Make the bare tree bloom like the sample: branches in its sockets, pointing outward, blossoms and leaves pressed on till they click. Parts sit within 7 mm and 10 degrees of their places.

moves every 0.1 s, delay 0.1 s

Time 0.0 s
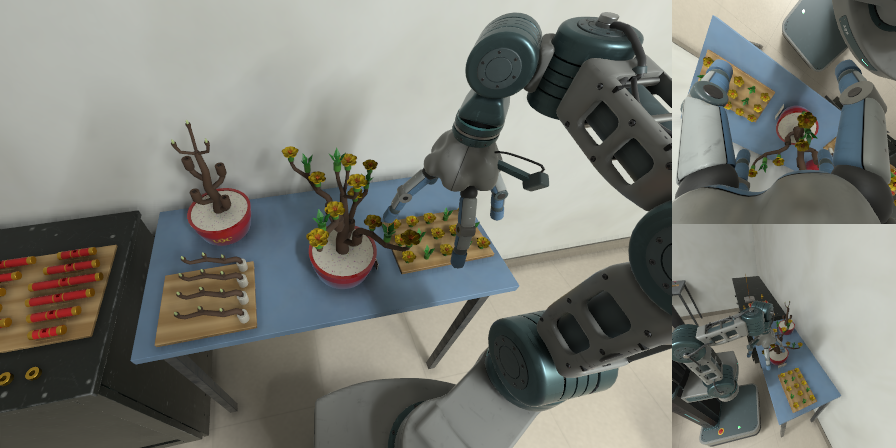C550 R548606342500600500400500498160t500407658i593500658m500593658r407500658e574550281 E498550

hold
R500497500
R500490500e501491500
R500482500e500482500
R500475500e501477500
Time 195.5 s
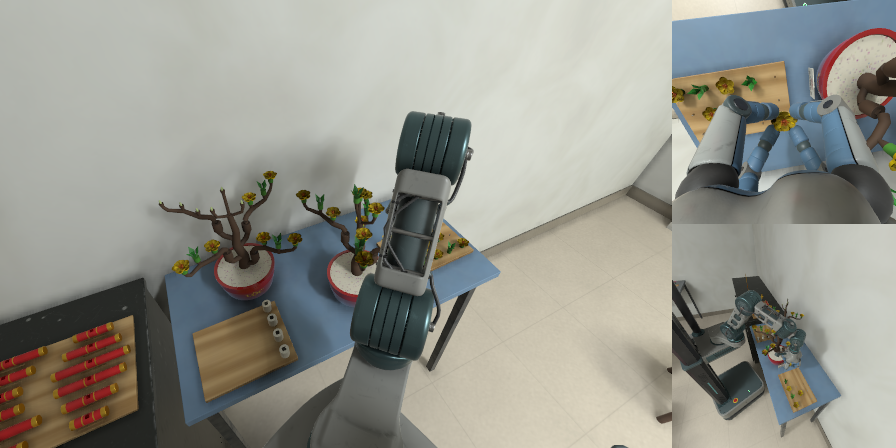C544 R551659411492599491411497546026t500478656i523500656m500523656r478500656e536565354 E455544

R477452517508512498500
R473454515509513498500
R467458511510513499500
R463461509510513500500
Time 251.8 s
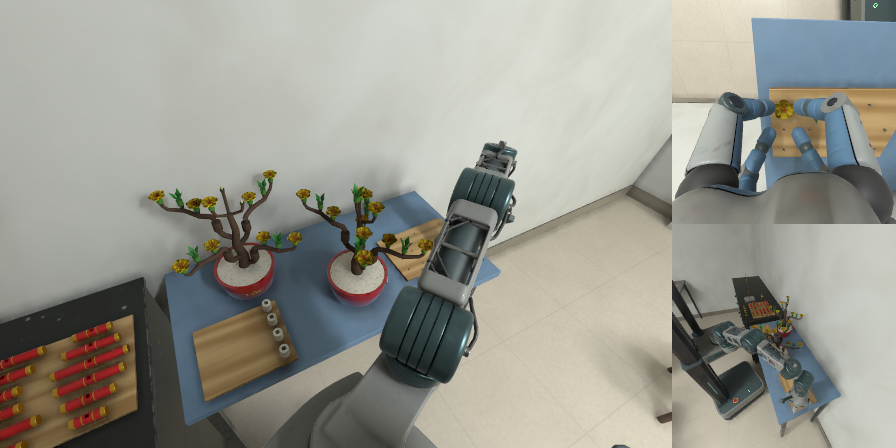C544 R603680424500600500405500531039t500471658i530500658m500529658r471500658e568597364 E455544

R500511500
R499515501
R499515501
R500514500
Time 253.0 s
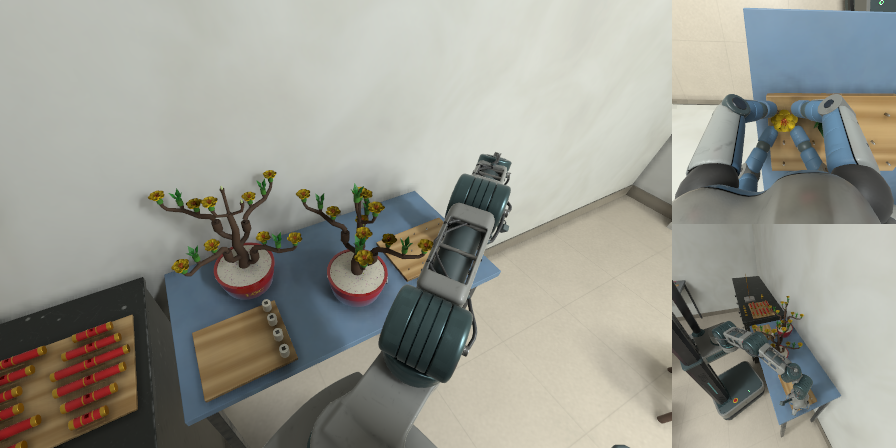C544 R603689424500600500405500531032t500475658i526500658m500526658r475500658e568602365 E455544

Rt500502499i496500498m500497499r503500499
Rt500504498i492500496m500492497r507500497
Rt500507496i488500494m500487494r512500494
Rt500508496i487500494m500487494r512500494
R500498500
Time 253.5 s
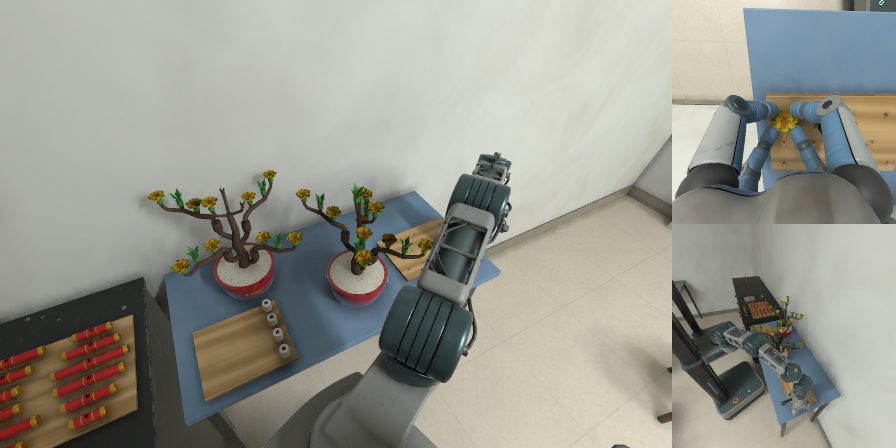C544 R603689424500600500405500531029t500477657i524500657m500524657r476500657e568601365 E455544

R500492500
R499485500t500503499i492500497m500493497r506500497e500492494
R493477498500499500500i493500497
R486469496500497500500
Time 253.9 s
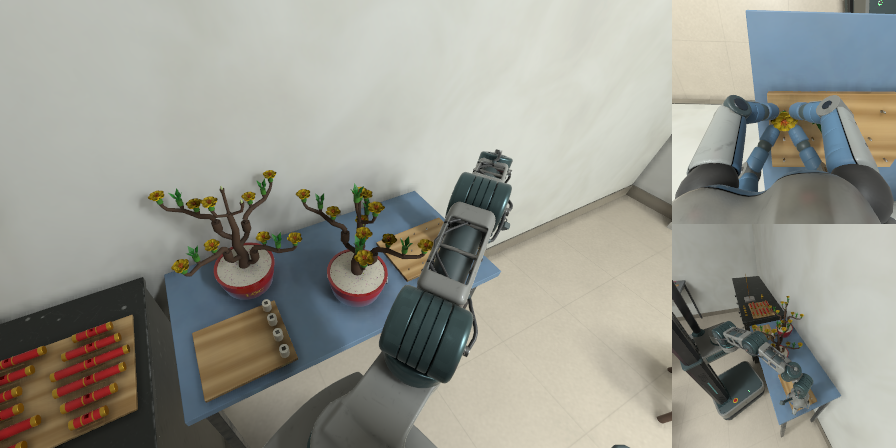C544 R603686424500600500405500531026t500478656i523500657m500523657r478500656e568600364 E455544

R476463495500495500500
R469459494500494501500
R465458493500493501500
R464458493500492501500t500505498i491500496m500491496r508500497
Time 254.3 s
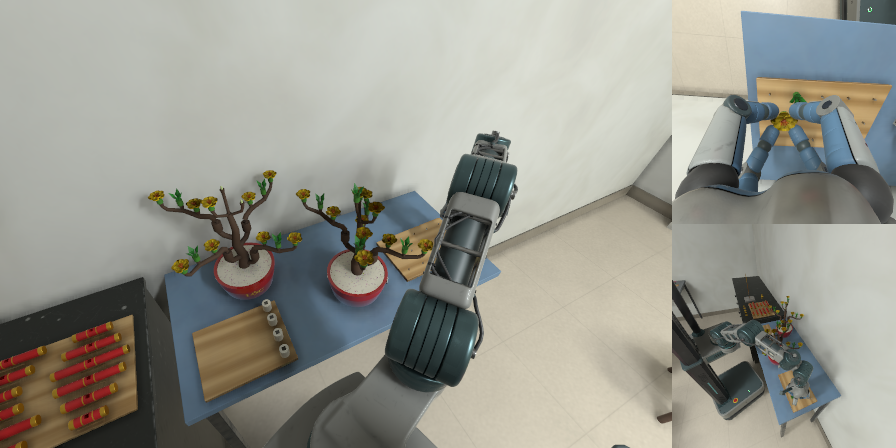C544 R594671422500600501403500525026t500477657i523500657m500523657r477500656e563586360 E455544

R462459493499491501500t500506498i490500496m500490496r510500497
R462459492499491501500i489500495r510500496
R461460492500491502500
R461460492502491502500t500506497e485479479
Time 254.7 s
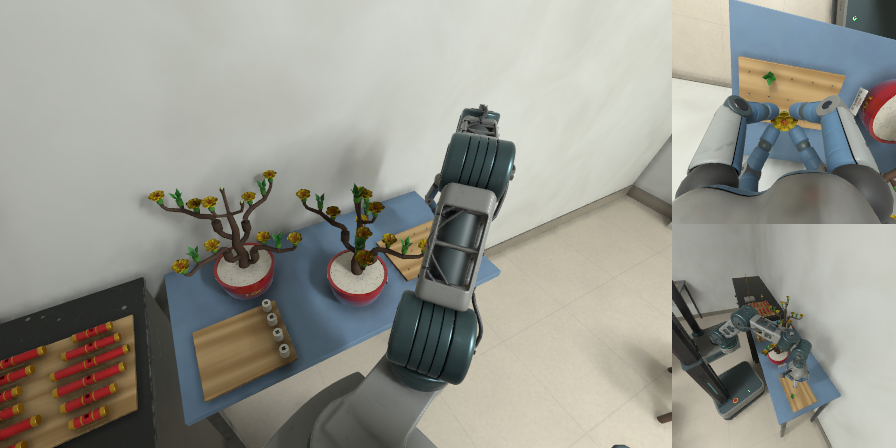C544 R579654419500600501401499513026t500478657i523500657m500523657r478500657e554572353 E455544

R462460492504490501500e486479476
R461461492505490500500
R459461492506490500500
R459463492507490501500
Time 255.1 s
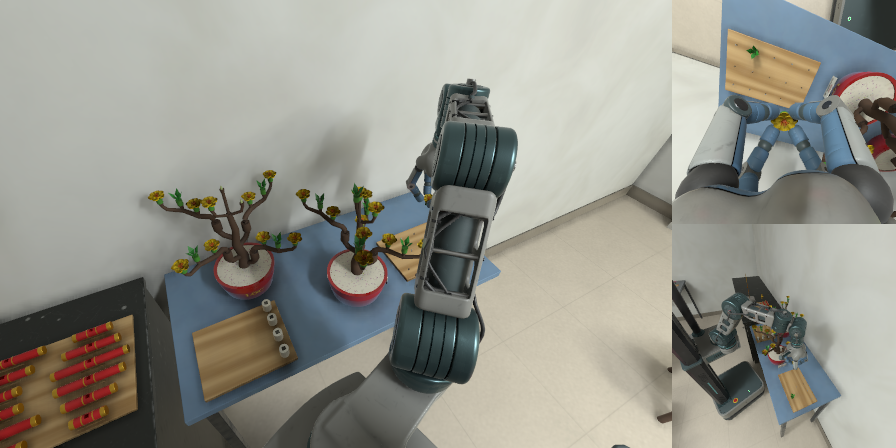C544 R562637416498600506400499499025t500478656i522500657m500523657r478500657e547563343 E455544

R459464491507490501500
R458465491507490501500
R456466492508490501500
R456467491508489501500
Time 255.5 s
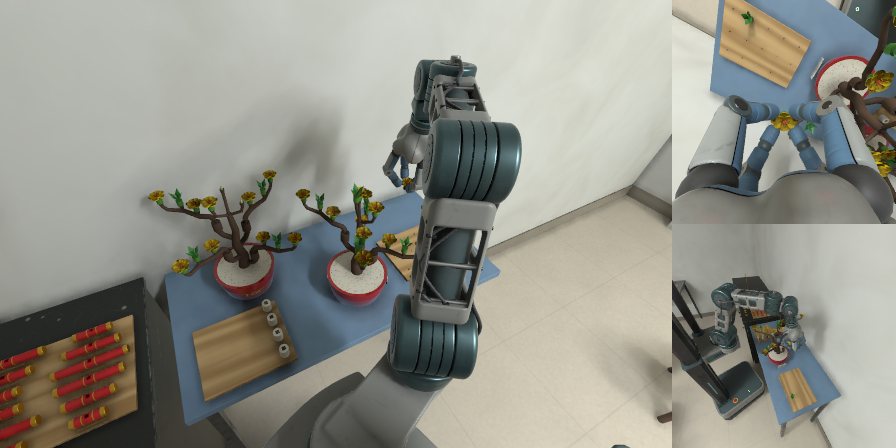C544 R545621413497599517401499485025t500478656i522500657m500523657r478500657e540556331 E455544

R456469491507489501500
R454472491506490501500
R452475491506490501500
R450478490506490501500
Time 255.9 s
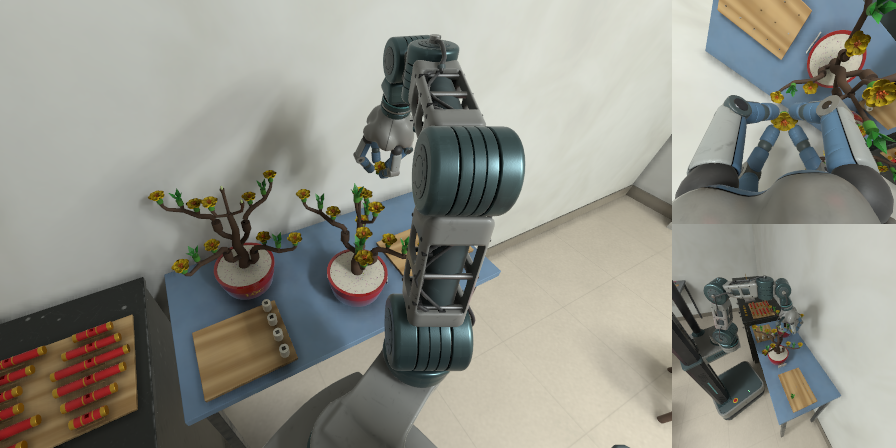C544 R526608410493596527405501470025t500478656i522500657m500523657r478500657e535553321 E455544

R449482490505490501500e494499491
R447486490504490501500e493499495
R447490489502490501500
R446494489501490501500
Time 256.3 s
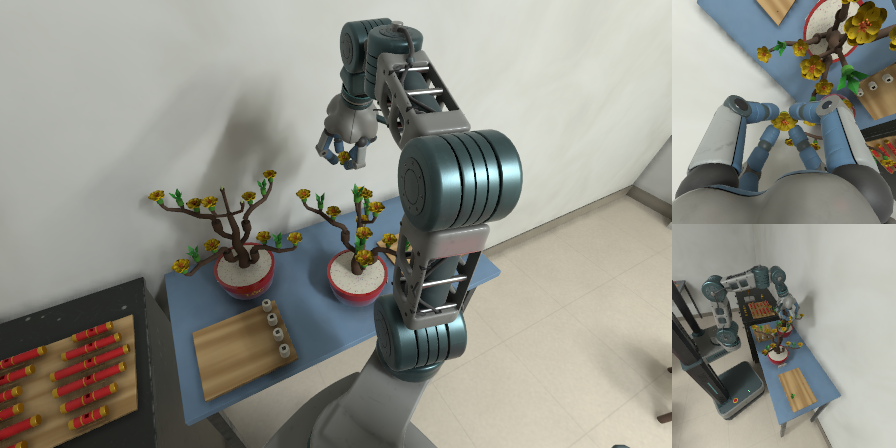C544 R504600406488594533410503456025t500478656i522500657m500523657r478500657e531552317 E455544

R445498489500491501500
R447502489499491501500
R446506488498491500500
R447509489496491499500t500505498i490500496m500489495
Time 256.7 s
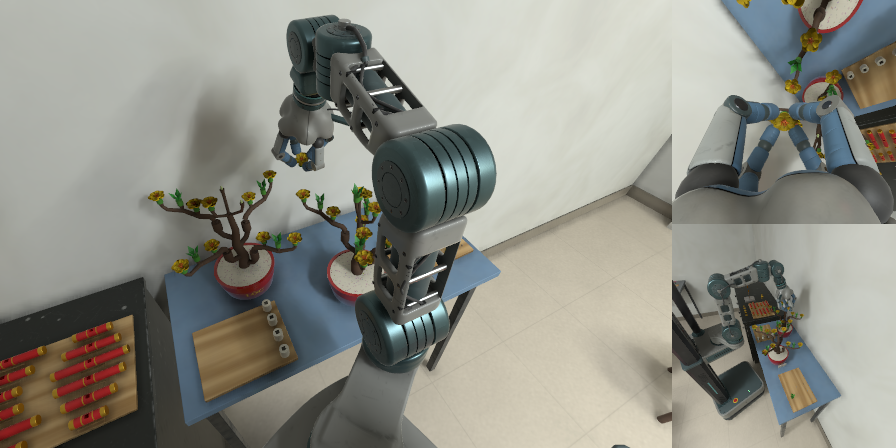C544 R481599401482593531417502445025t500478656i522500657m500523657r478500657e525552319 E455544

R453510490493493496500
R459510492490494493500
R463511493488495491500
R466513495487495489500e459513537
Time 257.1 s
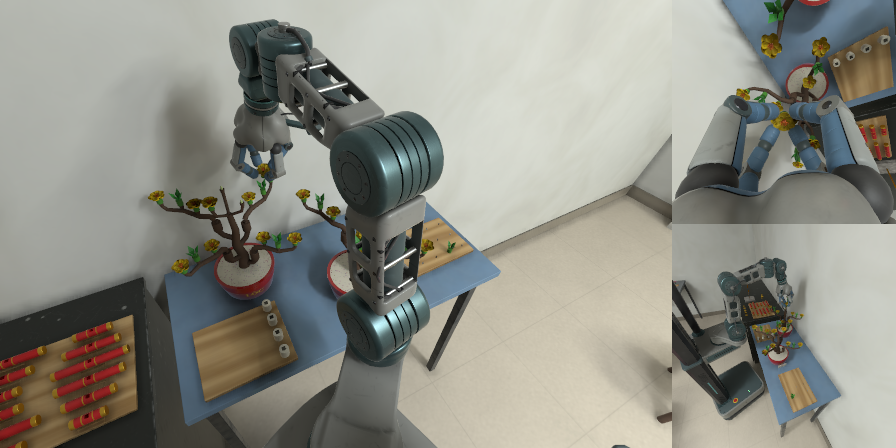C544 R461603397485597520423501436025t500478656i522500657m500522656r478500657e513553327 E455544

R472516496488497490500e462516534
R478518496490498491500
R487512496494499495500t500504498i492500496m500491496r508500496
R495505498
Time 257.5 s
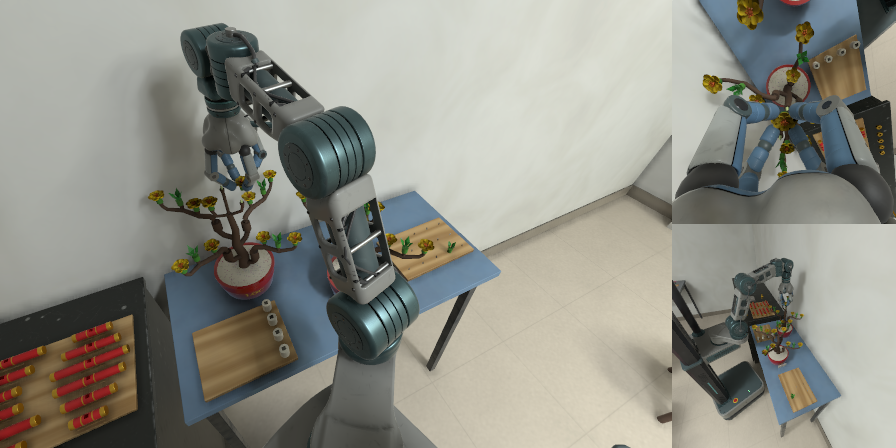C544 R449609394498600502427500432025t500478656i522500657m500522656r478500657e497558340 E455544

Rt500503499i494500497m500493497r506500497
hold
hold
R499504501i493500498
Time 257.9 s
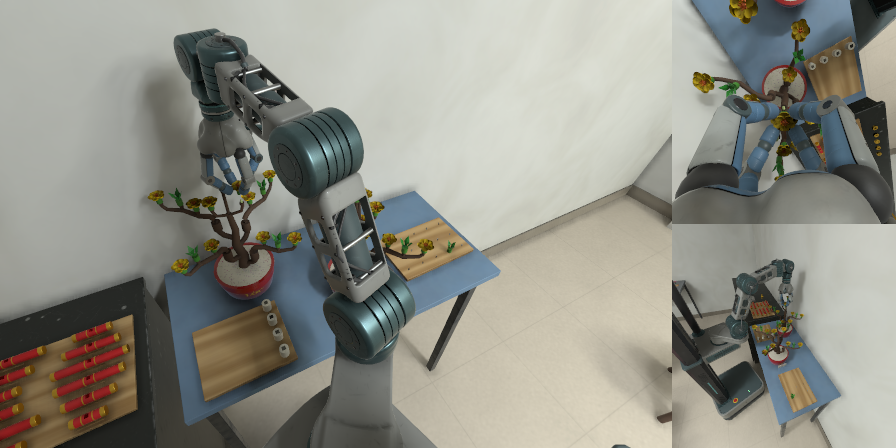C544 R448610394500600500427500432026t500477656i523500657m500523657r477500656e495559341 E455544

R500509501
R500512500
R500511500
R500509500e505504504
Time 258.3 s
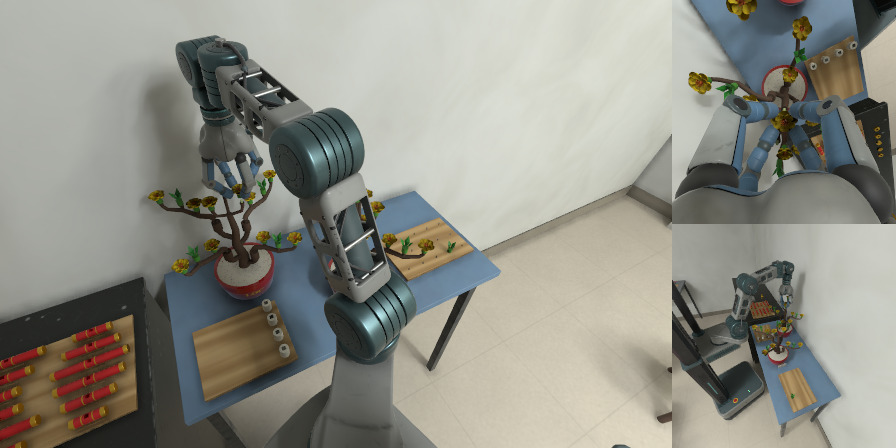C544 R448613394500600500427500432028t500477657i524500658m500524657r476500657e496559341 E455544

R500509500e507507506
R501505500500500500500e504505505
Re501501502
hold
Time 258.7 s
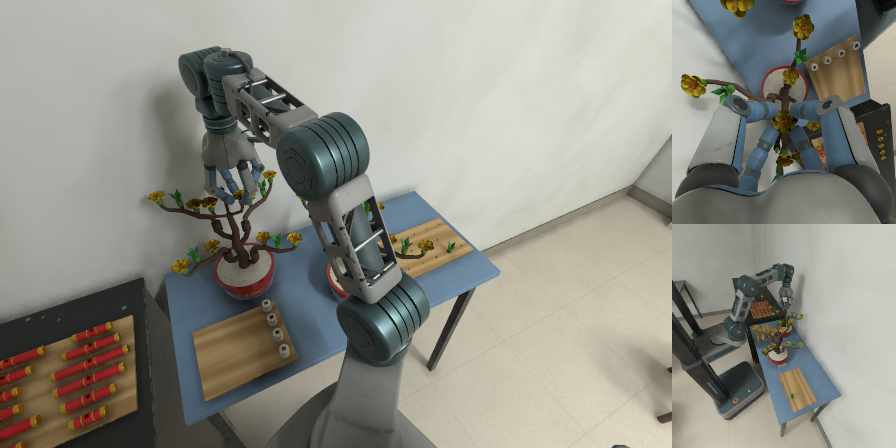C544 R447617394500600500427500432029t500476657i524500658m500524657r476500657e497561343 E455544

hold
R501503500
R500505500
R500506500i490500496r509500497e502505503
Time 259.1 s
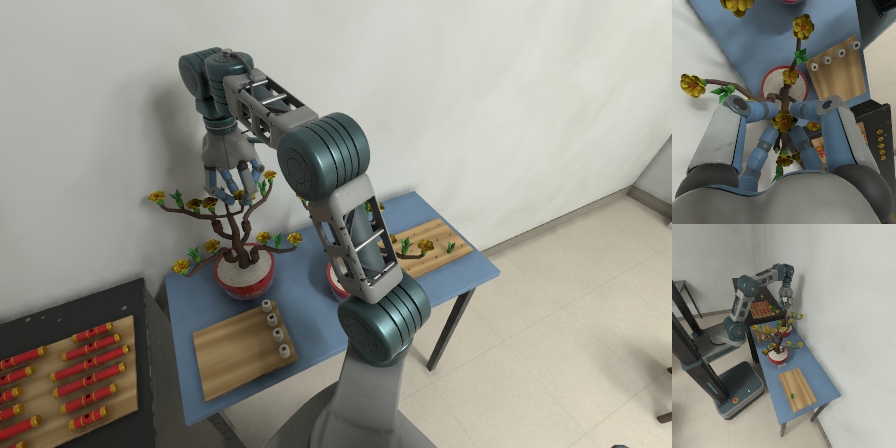C544 R448617394500600500427500432029t500476657i524500658m500524657r476500657e498561343 E455544

R500507500t500506498i489500495m500490496r510500496e503507505
Rt500507497i488500494m500488495r511500495e502505503
Ri488500495r512500495
R500501501
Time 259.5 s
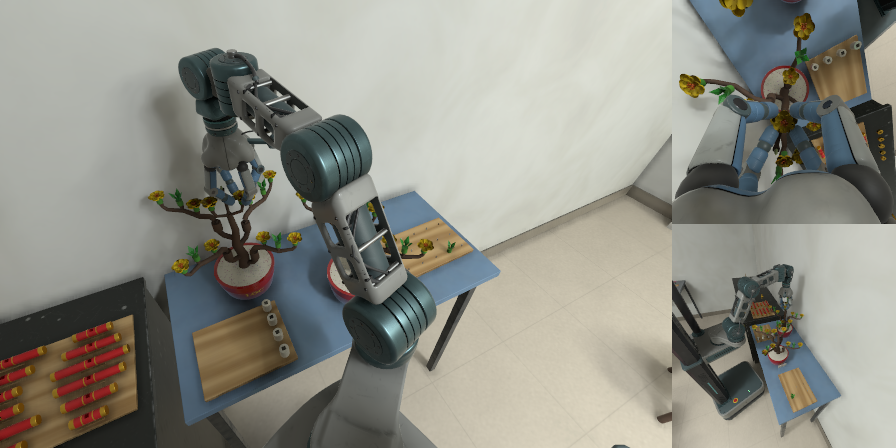C544 R447617394500600501427500431028t500476657i524500657m500524657r476500657e498563344 E455544

R500497500
R500497500
hold
hold
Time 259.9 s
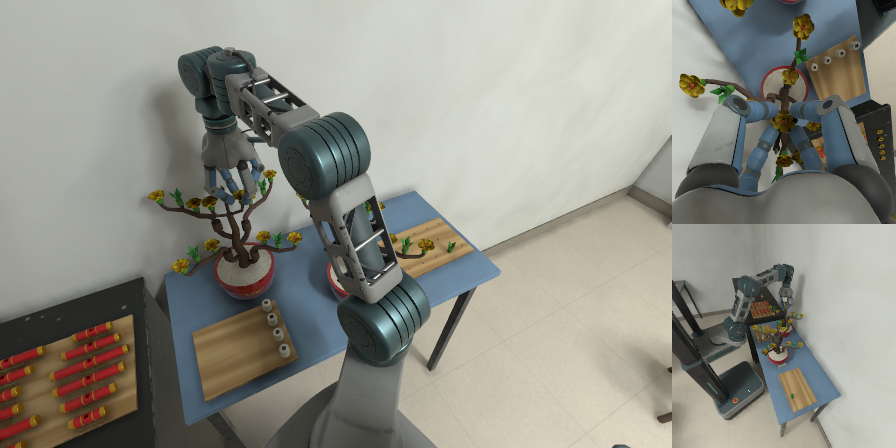C544 R448617394500600500427500432029t500476657i524500657m500524657r476500657e498561343 E455544

R500499500
R500500500t500505498i491500496m500491496r509500496
Rt500502499i497500499m500497499r503500499
Rt500499500i501500500m500501500r499500500
Rt500497500i503500500m500503500r497500500
Rt500496500i504500500m500504500r496500500
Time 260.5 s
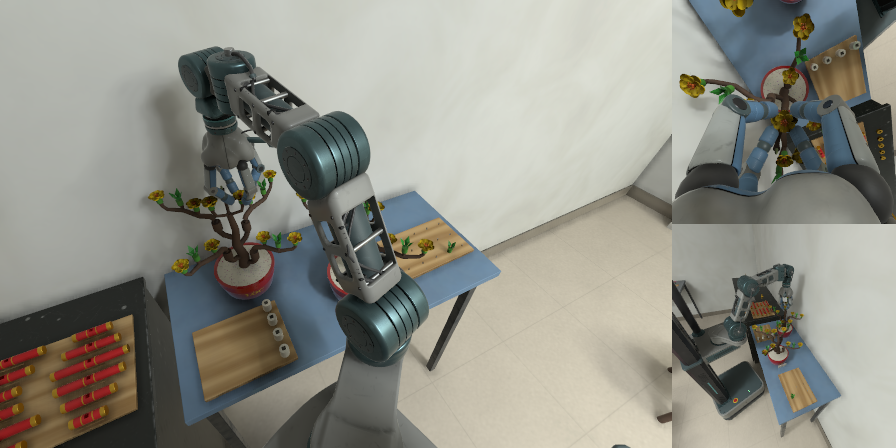C544 R448617394500600500427500432031t500475657i525500658m500525657r475500657e498561343 E455544

hold
Rt500498500i503500500
Rt500498500m500502500r498500500
R500498500
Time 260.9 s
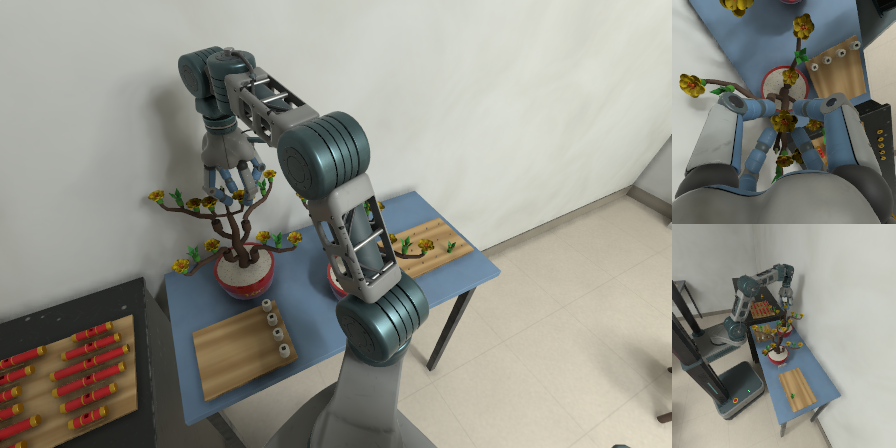C544 R448617394500600500427500432039t500471657i529500658m500529657r471500657e498561343 E455544

R501489500503500503500
R503479500505500506500e512487486
R514471501508501509500e524484480
R523472504510503511500e536487474
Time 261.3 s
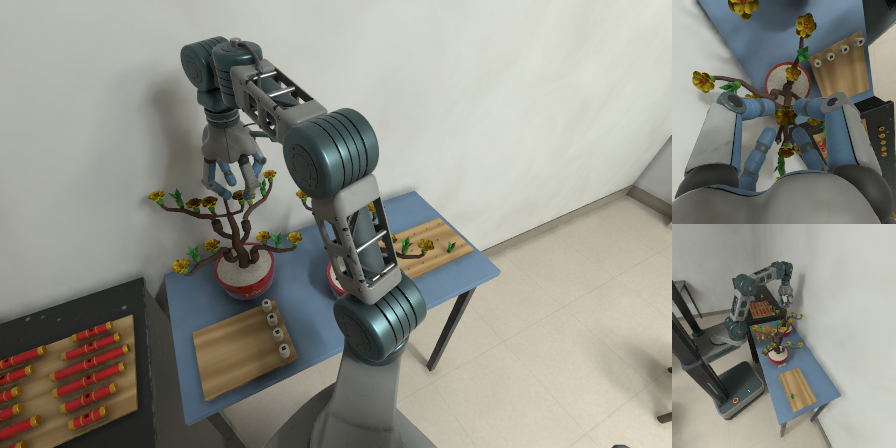C544 R448611394494600505427499432041t500470657i530500658m500530657r470500657e500559341 E455544

R531478506512504511500e543489469
R534484506513505511500e543490466
R539487508511506507500e537493471
R546487511507508503500i498500499m500499500r501500500
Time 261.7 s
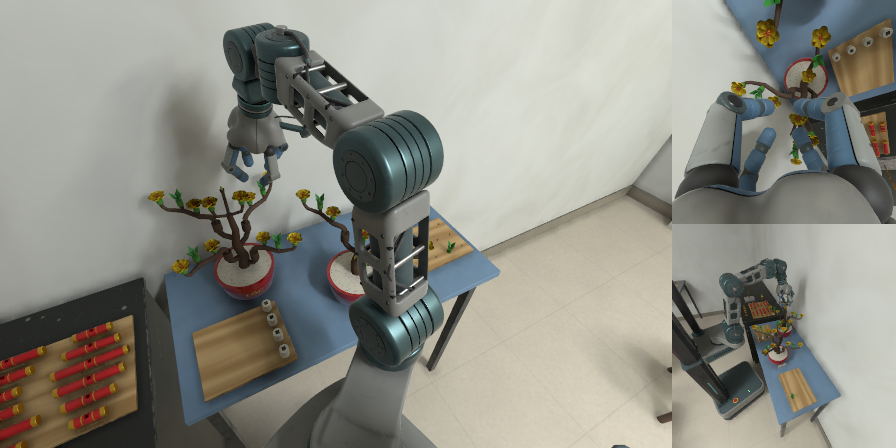C544 R461602397480595523423500436041t500470657i530500658m500530657r470500657e516554328 E455544

R551488513505509501500i499500500r500500501
R552491512504509500500i501500500
R552494511503510500500i501500500
R553498512502510499500i499500500r502500499
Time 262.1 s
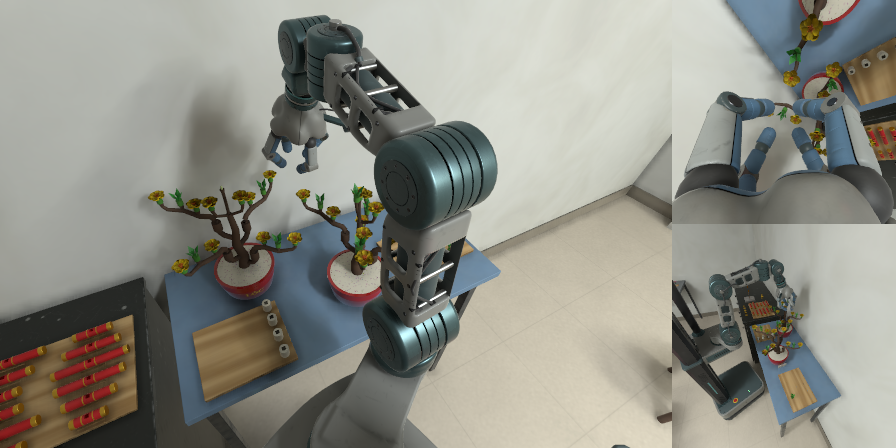C544 R482598402482593533416502447040t500470657i530500657m500529657r470500658e527552320 E455544

R553503512500510498500t500501500i499500500r501500499
R553507511499510498500
R552510510498511498500
R551514510496511498500
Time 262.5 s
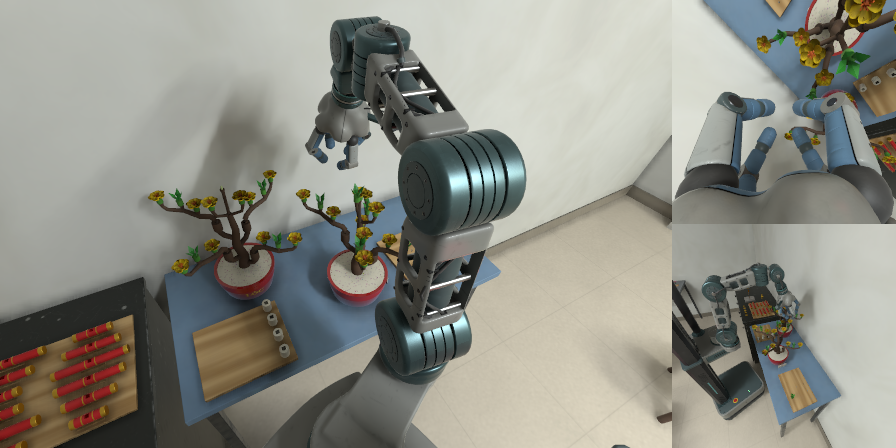C544 R505599407489593535409504460039t500471657i529500657m500529657r471500657e532552316 E455544

R549518509495511498500
R549521509494511498500i499500500
R548524508493511498500t500503499i494500498m500495498r505500498
R546528508493511499500t500499500i499500500m500500501r499500500
